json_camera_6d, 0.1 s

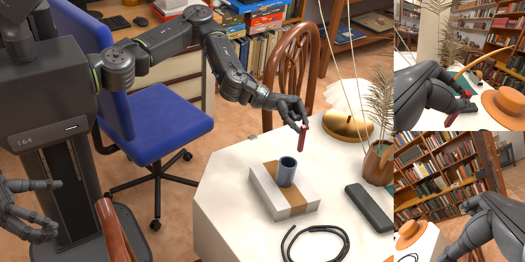R -238 123 606, 91 18 38, 21 58 -79, 81, tips 13 -10 103, 18 89 104, 3 90 105, -11 90 102, -24 88 86. L 260 -10 895, 42 86 -28, -91 39 -15, 2, tips 13 -27 105, 14 -47 106, 5 -38 54, -8 -36 49, -18 -35 44. Camera 1568, 0 -77 -64
{"right": {"position": [-0.238, 0.123, 0.606], "rotation": [0.364, -0.796, -0.484, 0.214, 0.577, -0.788], "gripper": 0.081, "thumb": [0.013, -0.010, 0.103], "index": [0.018, 0.089, 0.104], "middle": [0.003, 0.090, 0.105], "ring": [-0.011, 0.090, 0.102], "little": [-0.024, 0.088, 0.086]}, "left": {"position": [0.260, -0.010, 0.895], "rotation": [0.019, -0.313, -0.949, -0.907, 0.395, -0.148], "gripper": 0.002, "thumb": [0.013, -0.027, 0.105], "index": [0.014, -0.047, 0.106], "middle": [0.005, -0.038, 0.054], "ring": [-0.008, -0.036, 0.049], "little": [-0.018, -0.035, 0.044]}}

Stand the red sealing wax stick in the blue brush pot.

{"right": {"position": [-0.238, 0.123, 0.605], "rotation": [0.363, -0.796, -0.484, 0.214, 0.577, -0.788], "gripper": 0.081, "thumb": [0.013, -0.010, 0.103], "index": [0.018, 0.089, 0.104], "middle": [0.003, 0.090, 0.105], "ring": [-0.011, 0.090, 0.102], "little": [-0.024, 0.088, 0.086]}, "left": {"position": [0.238, -0.008, 0.889], "rotation": [0.090, -0.429, -0.899, -0.872, 0.401, -0.279], "gripper": 0.000, "thumb": [0.014, -0.038, 0.102], "index": [0.015, -0.037, 0.103], "middle": [0.005, -0.038, 0.054], "ring": [-0.008, -0.036, 0.049], "little": [-0.018, -0.035, 0.044]}}
